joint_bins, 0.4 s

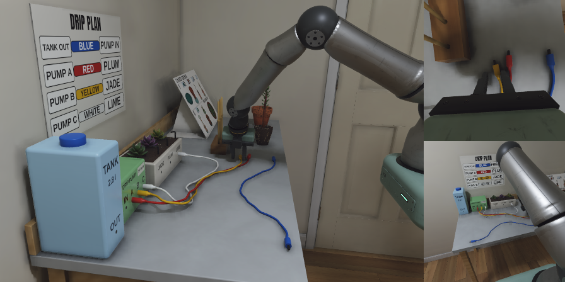R joints -10 58 -38 95 14 30 69, 566 -250 19, -1 -42 -91, -100 4 0, 29. Torso joints 552. Base. Camera 498 887 435, 14 -94 -30, -99 -15 2

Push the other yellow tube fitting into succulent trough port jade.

131 125 132 132 125 119 118 66 128 128 128 128
